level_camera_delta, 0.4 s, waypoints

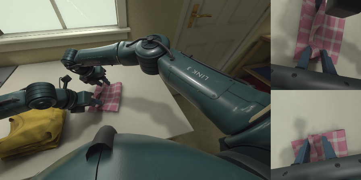R -166 401 399, 32 91 28, 94 -33 0, 32. L -178 396 269, 38 82 43, 92 -40 -6, 28. Base. Head -14 48. Camera 1228, 0 75 66, 100 0 0

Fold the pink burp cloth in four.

R510501499498498519518 L511502501499494523521 B500500500
